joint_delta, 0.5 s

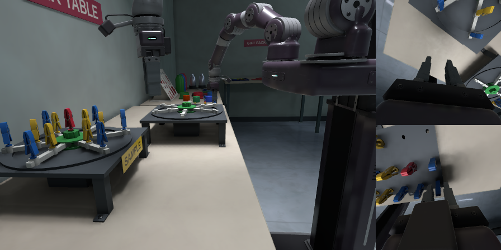R joints 61 58 22 61 0 39 -60, 303 -619 54, 0 0 -100, -1 -100 0, 27. L joints 6 5 62 58 0 56 -164, 474 232 234, -1 0 -100, 37 -93 0, 36. Torso joints 729. Base. Camera 347 750 291, 9 -96 -27, -100 -8 -3

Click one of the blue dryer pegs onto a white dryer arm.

R500491499505500505500473 B500500500
